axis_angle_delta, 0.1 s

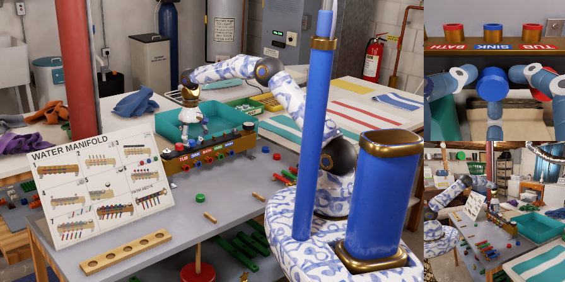R 543 337 141, -1 0 -100, 11 99 0, 37, tips 0 -28 146, 22 13 146, -22 14 146. Base. Camera -983 645 856, 88 -23 -41, -24 -97 2

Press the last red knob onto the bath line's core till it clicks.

position: 0.0 0.0 0.0; gripper: 4.5; thumb: 0.0 -0.3 0.0; index: 0.4 0.2 0.0; middle: -0.3 0.2 0.0
base: 0.0 0.0 0.0
